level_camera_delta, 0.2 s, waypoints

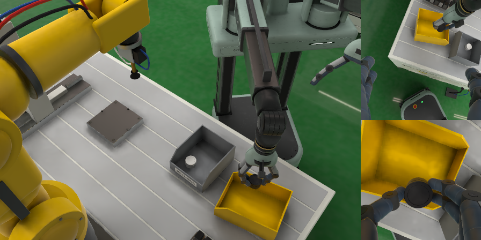R 190 958 535, -8 99 -13, -99 -6 13, 31, tips 0 -30 145, 12 18 146, -12 20 146. L 420 721 679, -36 85 -39, -89 -18 42, 126, tips 0 75 145, 12 -74 147, -12 -74 147. Camera 1087, -3 77 63, 100 4 0

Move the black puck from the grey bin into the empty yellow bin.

R499512498500500500485t500517495i500488496m500487496 L500500500
